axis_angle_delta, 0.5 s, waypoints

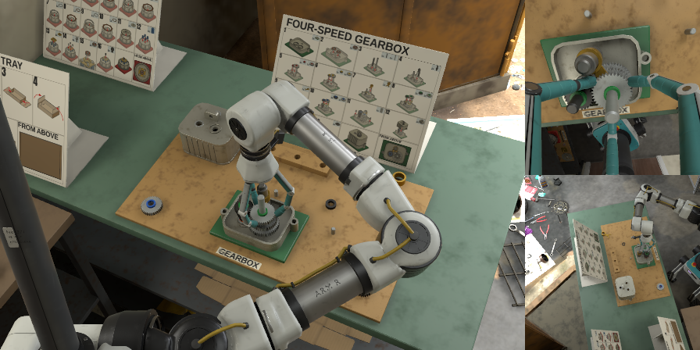R 500 -282 94, 0 0 -100, -88 -47 0, 50, tips 0 -31 199, 26 15 199, -28 16 199. Base. Camera -278 -378 1157, 64 7 -77, 3 -100 -7

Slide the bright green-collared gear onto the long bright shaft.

position: 0.1 -0.1 2.7; gripper: 5.7; thumb: 0.0 -0.4 0.0; index: 0.3 0.2 0.0; middle: -0.3 0.2 0.0
base: 0.0 0.0 0.0
